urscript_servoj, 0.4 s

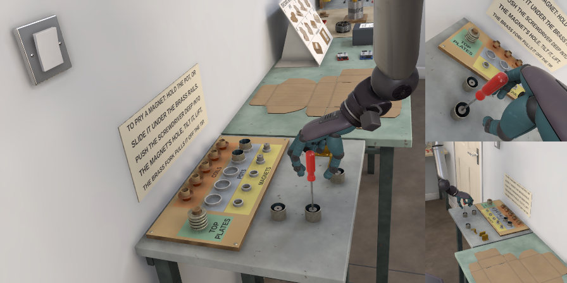R joints -33 53 -29 134 -12 -49 30, 448 46 88, 14 1 -99, 99 9 14, 37, tips 15 22 124, 23 74 125, 7 74 124, -10 40 65, -21 39 59. Torso joints 788. Base. Camera 242 773 554, 46 -77 -44, -88 -44 -15
servoj([-0.5777, 0.9265, -0.4988, 2.3415, -0.2125, -0.8568, 0.5322])
rq_move(157)
set_thumb([0.015, 0.022, 0.124])
set_index([0.023, 0.074, 0.125])
set_middle([0.007, 0.074, 0.124])
set_ring([-0.010, 0.040, 0.065])
set_little([-0.021, 0.039, 0.059])
set_torso([0.788])
set_base([0.000, 0.000, 0.0000])

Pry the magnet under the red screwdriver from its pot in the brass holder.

servoj([-0.6767, 0.9751, -0.4587, 2.3275, -0.0579, -0.8502, 0.5063])
rq_move(175)
set_thumb([0.016, 0.029, 0.123])
set_index([0.023, 0.068, 0.125])
set_middle([0.006, 0.070, 0.124])
set_ring([-0.010, 0.040, 0.066])
set_base([0.000, 0.000, -0.0004])
